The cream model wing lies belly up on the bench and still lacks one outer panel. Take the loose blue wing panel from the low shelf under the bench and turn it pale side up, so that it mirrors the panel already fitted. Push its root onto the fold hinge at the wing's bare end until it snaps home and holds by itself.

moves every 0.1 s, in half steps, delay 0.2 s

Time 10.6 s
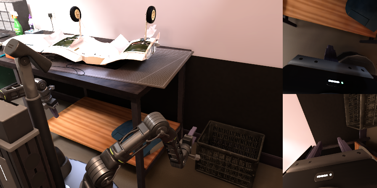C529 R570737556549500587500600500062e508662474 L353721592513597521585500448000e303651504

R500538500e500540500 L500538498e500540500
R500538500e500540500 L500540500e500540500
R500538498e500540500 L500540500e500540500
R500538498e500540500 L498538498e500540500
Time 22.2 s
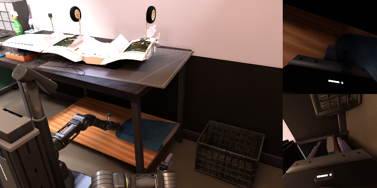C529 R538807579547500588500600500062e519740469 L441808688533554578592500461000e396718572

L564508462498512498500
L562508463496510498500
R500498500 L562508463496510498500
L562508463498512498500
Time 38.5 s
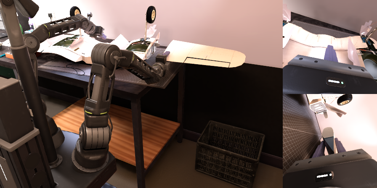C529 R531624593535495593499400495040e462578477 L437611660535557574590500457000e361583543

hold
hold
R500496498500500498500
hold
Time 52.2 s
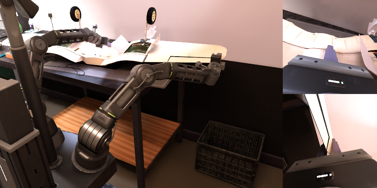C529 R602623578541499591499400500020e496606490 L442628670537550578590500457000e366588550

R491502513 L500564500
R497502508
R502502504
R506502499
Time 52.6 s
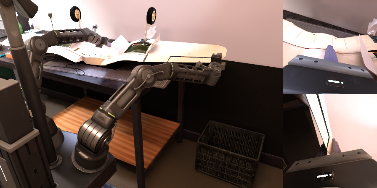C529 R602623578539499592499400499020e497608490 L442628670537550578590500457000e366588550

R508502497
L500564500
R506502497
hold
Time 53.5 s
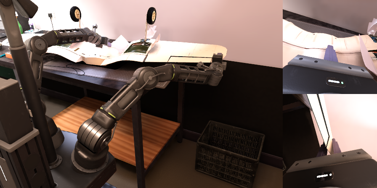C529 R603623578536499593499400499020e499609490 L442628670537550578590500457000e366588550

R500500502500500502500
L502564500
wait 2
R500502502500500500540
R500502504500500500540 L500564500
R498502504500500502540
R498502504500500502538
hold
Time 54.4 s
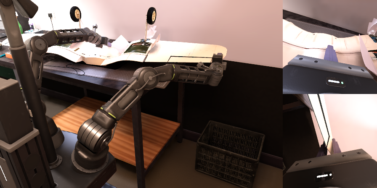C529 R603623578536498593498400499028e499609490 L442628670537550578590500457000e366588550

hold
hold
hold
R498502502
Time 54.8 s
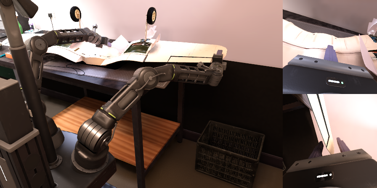C529 R603623578536498593499400499062e499609490 L442628670537550578590500457000e366588550

R499502494498500502500 L500560500
R498500484 L500554500
R491500473498500502500 L500544500
R484502464 L500532498
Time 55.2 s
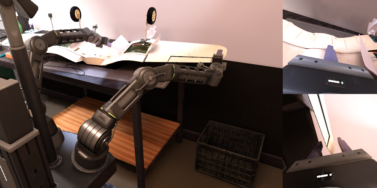C529 R603623577537499593500400499062e499608489 L442628670537551578590500457000e366588550

R481500454 L498518496
R478498450 L495504491
R478498446 L489488475
R477498444 L481472458
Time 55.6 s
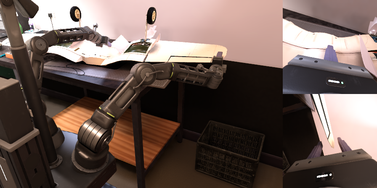C529 R600624568537500593501400500062e495600484 L442628670536554576590500457000e366588550

R477498444 L476456450
R478498446 L476458450
R478500450500498500500 L476462452
R481500456 L479464454
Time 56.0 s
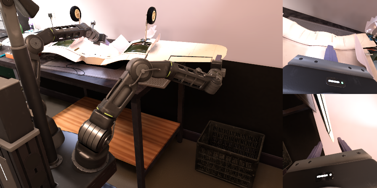C529 R595624556537500593501400500062e491593478 L438621661536555575590500457000e360583542

R486500467 L482472464
R490500479 L487482477
R495500491 L495492491
L498498496
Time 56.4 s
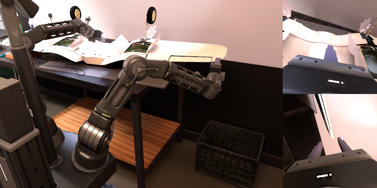C529 R591624547536500593501400500062e490590473 L434614653536556575590500457000e355580536

hold
hold
hold
hold
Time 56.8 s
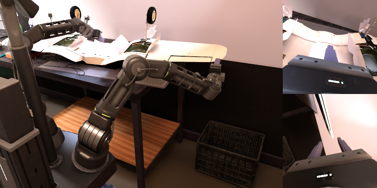C529 R591624547536500593501400500062e490590473 L433614652536556575590500457000e355579536

hold
L498500500
hold
hold
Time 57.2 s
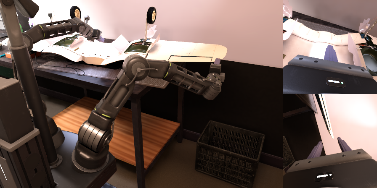C529 R591624547536500593501400500062e490590473 L433614652536556575590500457000e355579536

hold
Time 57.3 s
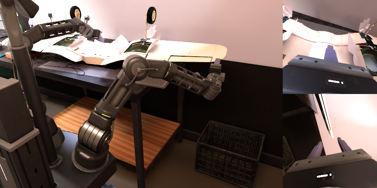C529 R591624547536500593501400500062e490590473 L433614652536556575590500457000e355580536

hold
hold
R498498498
done
